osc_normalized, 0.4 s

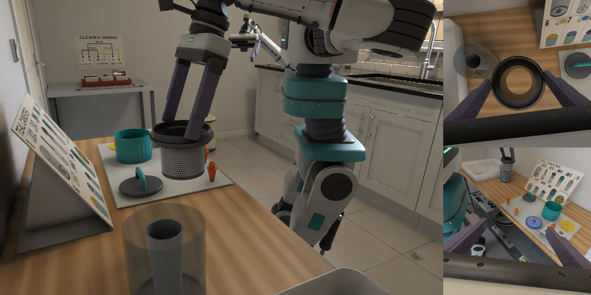R 314 -262 336, 19 85 -48, 97 -24 -4, 128. L 387 542 269, 28 18 -94, 55 -84 0, 115. Camera 261 1101 429, 8 -94 -34, -100 -9 1

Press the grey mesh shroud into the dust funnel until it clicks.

[0.000, 0.000, 0.000, 0.000, 0.000, 0.000, -1.00, -0.123, 0.525, 0.030, 0.005, 0.001, 0.210, -0.64]
